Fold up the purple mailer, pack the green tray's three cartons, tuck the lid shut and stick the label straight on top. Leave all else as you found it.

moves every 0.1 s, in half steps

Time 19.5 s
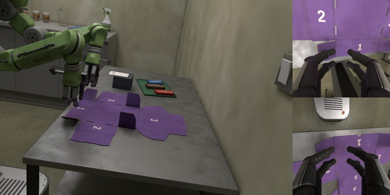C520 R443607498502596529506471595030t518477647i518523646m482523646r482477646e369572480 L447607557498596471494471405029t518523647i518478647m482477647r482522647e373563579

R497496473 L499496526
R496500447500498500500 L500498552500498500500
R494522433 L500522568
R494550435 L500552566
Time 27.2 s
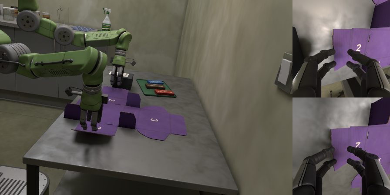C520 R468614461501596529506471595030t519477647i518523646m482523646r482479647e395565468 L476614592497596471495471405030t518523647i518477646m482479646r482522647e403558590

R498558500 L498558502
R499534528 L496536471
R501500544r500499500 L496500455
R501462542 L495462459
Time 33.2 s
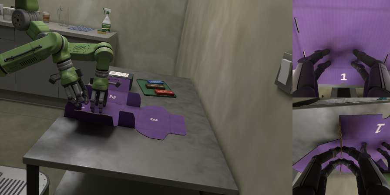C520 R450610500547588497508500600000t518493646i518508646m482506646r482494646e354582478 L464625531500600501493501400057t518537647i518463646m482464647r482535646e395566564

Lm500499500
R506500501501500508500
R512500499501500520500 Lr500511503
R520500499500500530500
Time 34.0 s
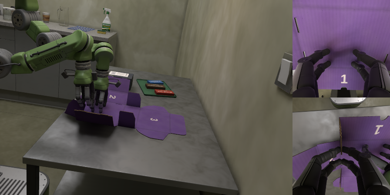C520 R456611500512599499508500600000t518493646i518507646m482506645r482495646e376576484 L464625532500600501493501400057t518537647i518463646m482464647r482536646e395566564

R533508496503500539500 Lr500512502
R535512496502500531500
R539514497 Lm500498500r500512502
R541520495500500502500
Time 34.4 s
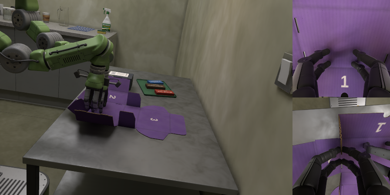C520 R462613499494600501508500600000t518494646i518507646m482506645r482495646e392569486 L464625532500600501493501400057t518537647i518463646m482464647r482536646e395566564

R541528495500500496500
R537536495499500494500 Lr500513502
R531540496499500494500
R523540497499500494500
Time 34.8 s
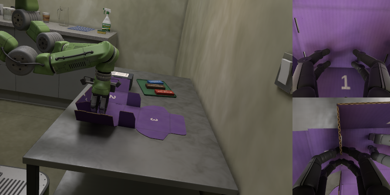C520 R470619499497600500508500600000t518493646i518507646m482506645r482495646e397571486 L464625532500600500493500400057t518537647i518463646m482463646r482536646e395566564

R514536498501500494500
R506526499501500494500
hold
hold
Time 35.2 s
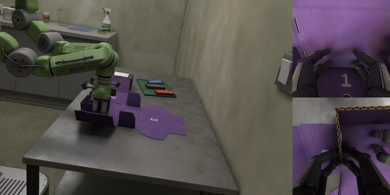C520 R471623498499600500508500600000t518493646i518507646m482506645r482495646e397573486 L464625532500600501493501400057t518537647i518463646m482463646r482536646e395566564

L498514504r500514502
L496482503t500502500i500498501m500497500r500516502
L496444503i500498500m500498500
R498504500 L496406501m500499500r500501500
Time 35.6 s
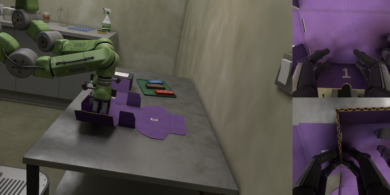C520 R471623498499600501508499600000t518493646i518507646m482506645r482495646e397573486 L464618532500600502493502400060t518538647i518462647m482461647r482550648e395564564

L487392504r500491499
L457416507502502500500r500489498
L430456509r500492499
L436520508r500496499
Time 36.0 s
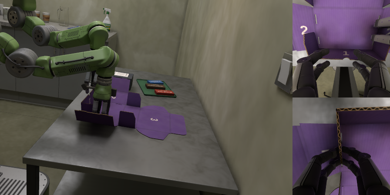C520 R471623498499600501508499600000t518493646i518507646m482506645r482495646e396573486 L455604533501600503492503400061t518538647i518462646m482461647r482540647e389558566

L465572504
L494604501
L512604499
L512576499
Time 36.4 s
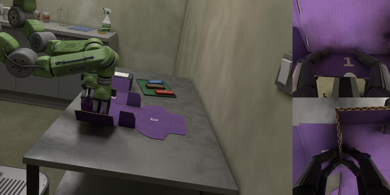C520 R471623498499600501508499600000t518493646i518507646m482506645r482495646e397573486 L454625533499600503492503400061t518538647i518462646m482461647r482538647e386567567

L506540501
L500520502
Lm500501500
hold
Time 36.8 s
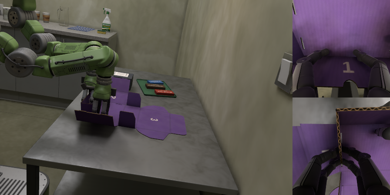C520 R471623498500600500508500600000t518493646i518507646m482506645r482495646e397573486 L454625533502600501492501400060t518537646i518461646m482461647r482538647e386568568

hold
Li500501501
R502502500t500504499i500494498m500494498r500506498 Lt501502502
R510498497t499500500i500499500m500499500r500501500 Lt501503502
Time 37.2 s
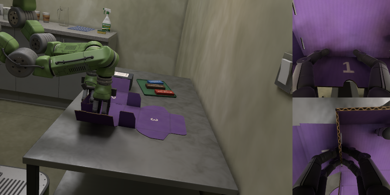C520 R472623498500600501508500600000t518493646i518508646m482506646r482494646e397573486 L455625533502600501492501400059t518537646i518462646m482462647r482538647e386568568

R527488495500500502500t500499500i500501500m500501500r500499500
R551474492t500499500i500502500m500502500r500498500
R565464492500500502500t500498499i500502499m500502499r500498499
R570462491500500504500t500494500i500506500m500506500r500493500 Lt501504501
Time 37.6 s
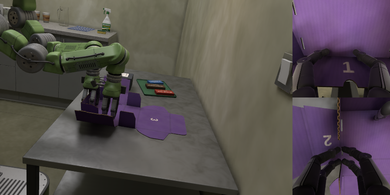C520 R482617497498600500508500600003t518491646i518510646m482509646r482492646e406567487 L455625533502600501492501400059t518537646i518462647m482462647r482538647e386569568

R560468491t500489500i500510500m500511500r500488500
R541476495i500509501m500510501r500489501
R523486497500500500500m500507501
Ri500503500 Lt501505501
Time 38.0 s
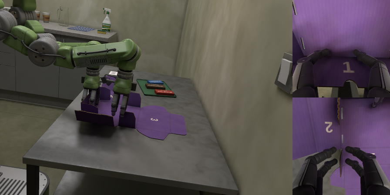C520 R490613496496600500508500600022t518481646i518519647m482519646r482481647e416560487 L455625533502600501492501400059t518537646i518462647m482462647r482538647e386569568

R504500499 Lr500499500
Ri500501500m500501500r500499500
R500500500
hold
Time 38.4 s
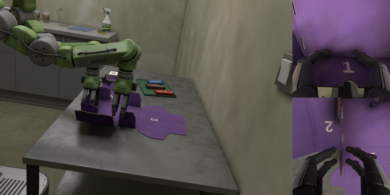C520 R490613496496600500508500600023t518480646i518520646m482520647r482480647e417560487 L455625533502600501492501400059t518537646i518462647m482462647r482538647e386569568

hold
Lt501506501
Rm500492500r500509500 Lt501506501
Rm500484494r500516494 Lt501506501m500499500
Rm500484494r500516494 Lt501506502
Rm500484493r500516493
